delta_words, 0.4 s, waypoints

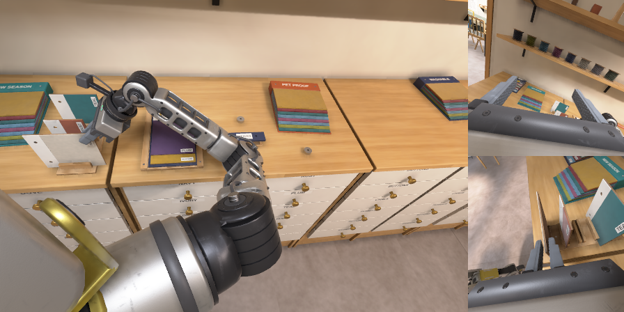R -312 493 418, -72 68 -10, -14 0 99, 13. L -524 171 131, -31 7 95, 94 -14 32, 110. Base. Camera 622, 9 78 62, 99 -11 0

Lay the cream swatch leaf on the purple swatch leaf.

R right 2 up 11 away 1 tipaway 0 close 13 L right 0 B500500500
